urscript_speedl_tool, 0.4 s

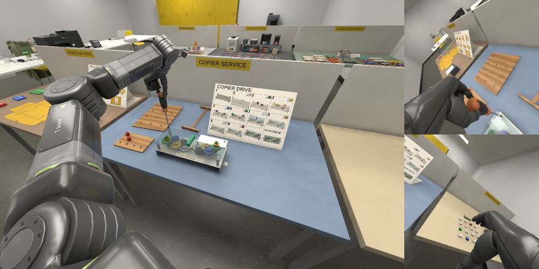R 565 368 -19, 23 91 35, 51 -42 75, 96, tips 15 -12 123, 21 106 124, 4 106 125, -13 107 122, -28 104 102. L -198 298 650, 0 100 0, 77 0 -64, 12, tips 15 -25 124, 16 -60 125, 7 -45 62, -11 -43 56, -22 -42 51. Base. Head 37 38. Camera 590, -2 64 77, 100 3 0

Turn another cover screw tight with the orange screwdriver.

speedl(in_tool([0.002, -0.003, -0.004, -0.01, 0.00, 0.00]), a=5) # right
rq_move(0) # right
set_thumb([0.000, 0.000, 0.000]) # right
set_index([0.000, 0.000, 0.000]) # right
set_middle([0.000, 0.000, 0.000]) # right
set_ring([0.000, 0.000, 0.000]) # right
set_little([0.000, 0.000, 0.000]) # right
speedl(in_tool([0.011, 0.005, 0.000, 0.00, 0.00, 2.14]), a=5) # left
rq_move(255) # left
set_thumb([0.000, 0.000, 0.000]) # left
set_index([0.000, 0.000, 0.000]) # left
set_middle([0.000, 0.000, 0.000]) # left
set_ring([0.000, 0.000, 0.000]) # left
set_little([0.000, 0.000, 0.000]) # left
set_base([0.000, 0.000, 0.000])
set_head([0.00, 0.00])
